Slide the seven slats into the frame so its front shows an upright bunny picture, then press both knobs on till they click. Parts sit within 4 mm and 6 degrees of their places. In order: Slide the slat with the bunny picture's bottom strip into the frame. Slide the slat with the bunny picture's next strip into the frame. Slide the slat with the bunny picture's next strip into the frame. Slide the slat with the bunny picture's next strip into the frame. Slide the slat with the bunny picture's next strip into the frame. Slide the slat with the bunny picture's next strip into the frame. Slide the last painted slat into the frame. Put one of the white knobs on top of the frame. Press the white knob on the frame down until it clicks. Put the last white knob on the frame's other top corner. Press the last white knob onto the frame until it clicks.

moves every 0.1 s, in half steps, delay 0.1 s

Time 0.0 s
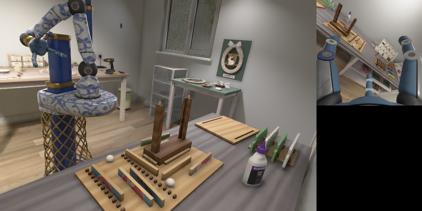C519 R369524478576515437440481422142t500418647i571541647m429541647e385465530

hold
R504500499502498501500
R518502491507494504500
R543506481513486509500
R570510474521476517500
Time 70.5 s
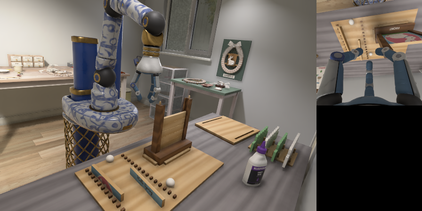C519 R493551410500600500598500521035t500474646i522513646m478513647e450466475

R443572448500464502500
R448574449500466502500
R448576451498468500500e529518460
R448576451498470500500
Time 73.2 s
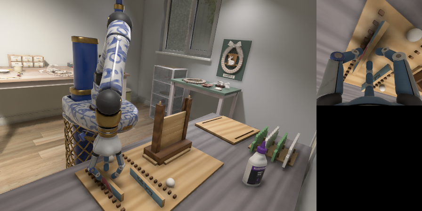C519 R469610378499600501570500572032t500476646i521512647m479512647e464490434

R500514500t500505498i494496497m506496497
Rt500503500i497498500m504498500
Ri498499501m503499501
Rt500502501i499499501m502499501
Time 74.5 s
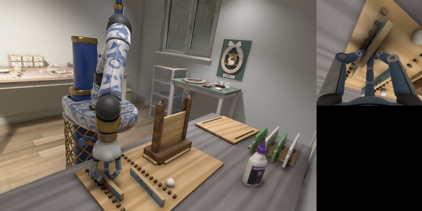C519 R469612377499600500570501572008t500483646i508507644m494507644e464490434

R500472502
R501444504
R504420509e493460545
R515410527e495452561
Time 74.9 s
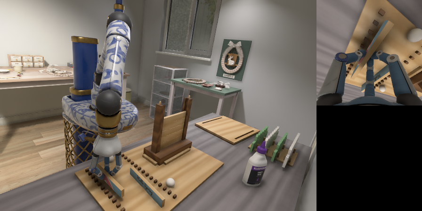C519 R469604378499600500570500572008t500483646i507507644m494507644e463485440

R528408544500502500500e491450570
R535414555500510500500e490452573
R538420559502522500500e490458573
R542422561502540500500
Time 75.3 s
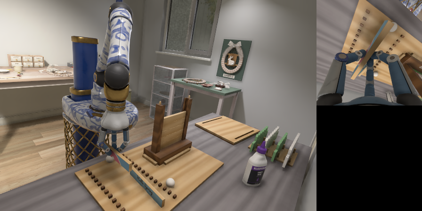C519 R475585387500600499573501568008t500483646i507507644m494506644e461474455

R545420563502554500500
R543420563502558500500
R542422561502554500500
R545420563502552500500
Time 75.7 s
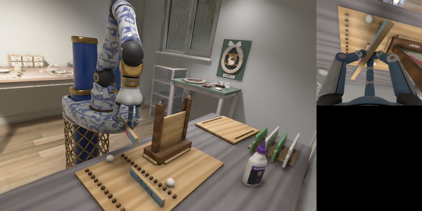C519 R486567402500600500594500533008t500483646i507507644m494506644e455468470

R547420562502552501500
R549424562502554501500i496494497m504493496
R553428563502558500500
R561432563500560500500
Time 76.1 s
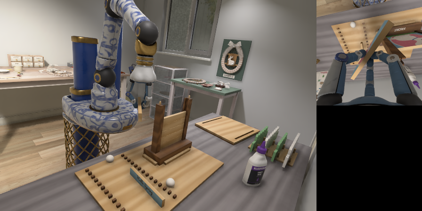C519 R496550416500600500600500494008t500483646i508506644m494506644e448465478

R567440561500558500500
R577456561502556500500
R585474557502554500500
R589492551502552500500
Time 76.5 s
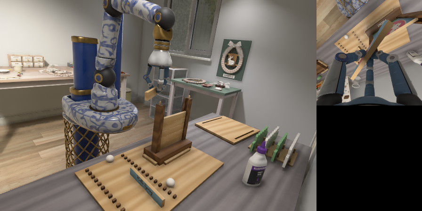C519 R512541428500600500589500454008t500483646i507506644m493506644e450465480

R588506544500550498500
R571512536500538498500
R551512530501524498500
R535512522
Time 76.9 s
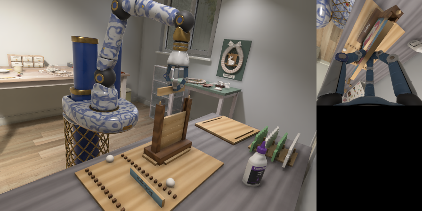C519 R527542436500600500574500432008t500483646i507506644m493506644e459467480

R523510517
R513506509
R505502505
hold
